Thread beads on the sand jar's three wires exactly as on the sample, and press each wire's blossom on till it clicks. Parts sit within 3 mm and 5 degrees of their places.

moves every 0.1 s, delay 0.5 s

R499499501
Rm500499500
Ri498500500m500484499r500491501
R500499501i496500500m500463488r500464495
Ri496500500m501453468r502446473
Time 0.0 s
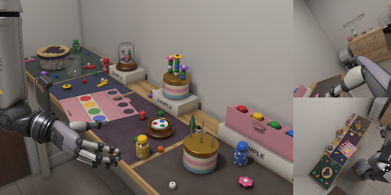C528 R480592380591523536535507407080t513490603i518589604m503590605r489590602e423513408

Ri497500500m502464463r502457456
Rm501484473r502480460
Rm501496488
Rm500499494
Rm500500496r500500498
R499501502m500500497r500500499
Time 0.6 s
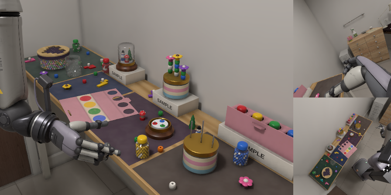C528 R480592380591523536535507407064t513490603i514589604m504545585r490543588e423513408

R500506505500499501500
R500515511499498503500e505507493
R501526519499496506500e508511487
R501538528499495508500e512517481
R500547537499493511500e514523476
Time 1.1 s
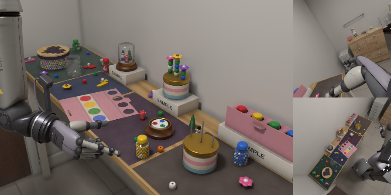C528 R480592380591523536535507407060t513489603i513589604m505537563r491534556e423513408

R499554546499491512500e516530471
R497557554499490513500e516536467
R495556561499489512500e514542462
R494550564499490512500e510547459
R494542565499490511500e505550456
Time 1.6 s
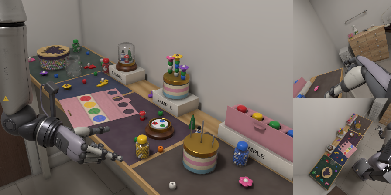C528 R480601386588528539538509408060t513489603i513589604m505537562r491534556e426516405

R496531562499491509500e499552455
R499520555498493507500e492554453
R504509544497495506500e485554455
R508500530496497506500e477552456
R511492515494499505500e470549457
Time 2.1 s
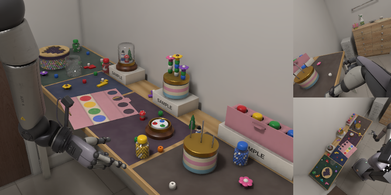C528 R479623408576543549548514413060t513489603i513589604m505537562r491534556e432530392

R514487500493501505500e465545460
R515483486492502504500e461540463
R515480474491503504500e457533467
R513479465490504504500e456527471
R511479460489504503500e458523476
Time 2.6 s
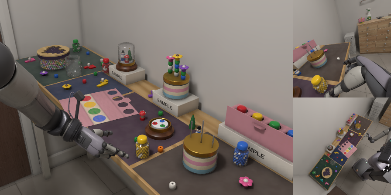C528 R479630427567552552552516416060t513489603i513589604m505537562r491534556e428554372

R508480459490504503500e461519480
R505482461491504502500e466513485
R503485466492503502500e473509489
R501489473494502501500e479504492
R500493482496502501500e487502496
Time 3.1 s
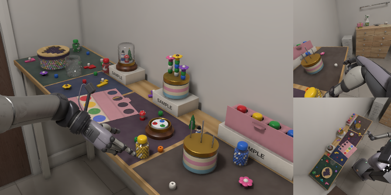C528 R484624420566561544549510413060t513489603i513589604m505537562r491534556e416566361

R500495491e493501498
hold
R500499500499500500500
hold
hold
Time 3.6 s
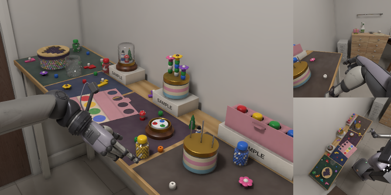C528 R486618406566567534545501411060t513489603i513589604m505537562r491534556e403571355

hold
R500499501
Rt500502500i500499500
R503503500t500510501i500491501
R507508498t500513501i500487501
R514517494t500515501i500485501
R521526491t500513500i500487500
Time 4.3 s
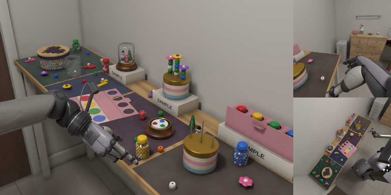C528 R487618404566568533544500410060t513489603i513589604m505537562r491534556e401571355

R526533491t500512500i500487500
R528535493t500512500i500488500
R526533498t500511500i500490500
R522528502t500508500i500495500
R516521505t500499500i500497500
R511515505t501508498i501488497m500500499r500500498
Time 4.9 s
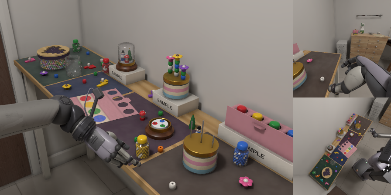C528 R491623402566567533544500410032t513508605i513570605m505537562r491534556e406570356

R506509504t500500499i500499500m501500500r500500499
Rt501511498i501491498m500500499r500500499
Rt499499501i499505501m500500501r500500501
hold
hold
